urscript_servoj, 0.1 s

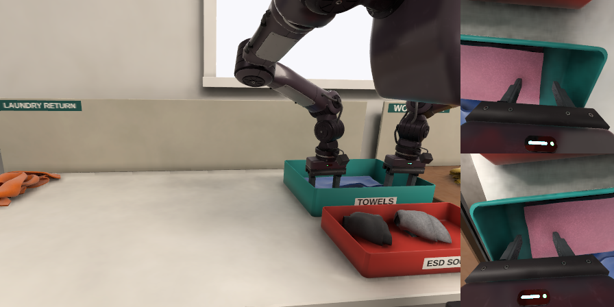R joints 61 47 -90 86 -63 -18 125, 470 -232 859, 4 4 -100, 0 100 4, 64. L joints 68 14 -100 74 -65 -18 148, 470 19 858, 5 -3 -100, 1 100 -3, 64. Torso joints 861. Base. Camera -357 414 1210, 96 -11 -25, -11 -99 2
servoj([1.0593, 0.8118, -1.5668, 1.5051, -1.0985, -0.3109, 2.1783]) # right
rq_move(107) # right
servoj([1.1787, 0.2360, -1.7488, 1.2858, -1.1379, -0.3207, 2.5747]) # left
rq_move(108) # left
set_torso([0.861])
set_base([0.000, 0.000, 0.0000])

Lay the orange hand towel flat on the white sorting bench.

servoj([1.0660, 0.8199, -1.5604, 1.5233, -1.1136, -0.3117, 2.1897]) # right
servoj([1.1866, 0.2398, -1.7401, 1.3002, -1.1531, -0.3212, 2.5852]) # left
